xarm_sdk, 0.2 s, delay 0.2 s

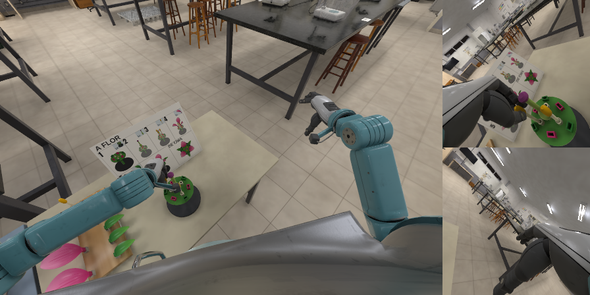R 442 -400 1146, 47 -9 -88, 87 -15 47, 96, tips 15 -12 123, 21 106 124, 4 106 125. L 391 125 1002, 4 -1 -100, -100 0 -4, 8, tips 15 -33 125, 21 -57 126, 4 -55 125. Base. Head -13 53. Camera 95 -17 1538, 58 -13 -80, -23 -97 0
right.set_servo_cartesian([442.3, -399.9, 1145.8, 151.6, 0.4, 79.9])
right.set_gripper_position(850)
right.move_thumb(15.0, -12.0, 123.1)
right.move_index(21.2, 105.7, 124.2)
right.move_middle(4.0, 106.3, 125.3)
left.set_servo_cartesian([391.3, 124.8, 1002.3, -177.6, -0.7, -89.8])
left.set_gripper_position(67)
left.move_thumb(14.8, -33.3, 124.6)
left.move_index(20.7, -56.7, 126.0)
left.move_middle(3.7, -55.2, 125.1)
base.move(0.0, 0.0, 0.0)
head.move(-13.1, 53.4)

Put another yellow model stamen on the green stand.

right.set_servo_cartesian([442.2, -399.8, 1145.9, 151.6, 0.4, 79.9])
right.move_index(21.2, 105.6, 124.3)
left.set_servo_cartesian([392.0, 123.9, 987.0, -177.2, -1.3, -89.8])
left.set_gripper_position(0)
left.move_thumb(16.7, -45.2, 121.3)
left.move_index(20.0, -46.9, 122.3)
left.move_middle(4.2, -52.3, 123.3)
base.move(-0.1, 0.1, 0.0)
